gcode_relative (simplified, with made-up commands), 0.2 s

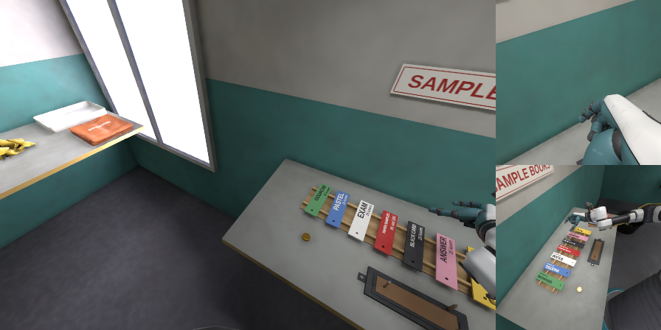R 519 -523 192, 73 28 -62, 39 -92 4, 48, tips 15 4 125, 15 90 126, 6 44 74, -10 40 66, -21 39 59. Base. Camera 79 5 662, 76 11 -64, 14 -99 -1

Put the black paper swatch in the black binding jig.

G91 G1 X4.6 Y-8.8 Z-6.0 A-1.9 B5.6 C5.4 S50.2
M100 (middle) 0.0 0.0 1.0
M100 (little) -0.3 0.0 1.5
